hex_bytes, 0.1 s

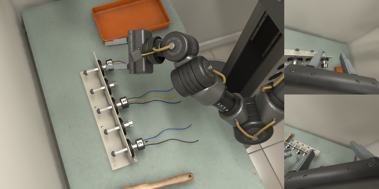R -239 665 691, -42 73 -53, -80 -3 59, 110. L -59 801 475, -83 52 19, -5 -41 91, 52. Camera 1016, 3 91 41, 100 -3 0

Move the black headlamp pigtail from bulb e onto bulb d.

80080080080080080000078588981B8737E785087E
